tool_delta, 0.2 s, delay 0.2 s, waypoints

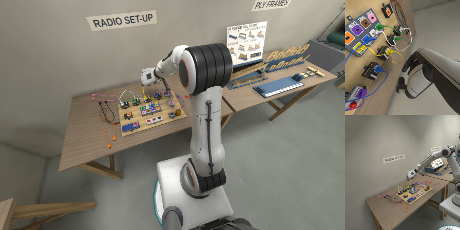R -157 585 723, 1 74 67, -98 13 -12, 8, tips 24 46 154, 25 89 157, 9 61 105, -14 57 94, -30 55 84. Base. Camera 714, 0 81 58, 100 0 0

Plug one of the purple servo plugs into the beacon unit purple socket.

R500500500499500500501t501500500i500501500m500500499r500499499l501500500 B500500500
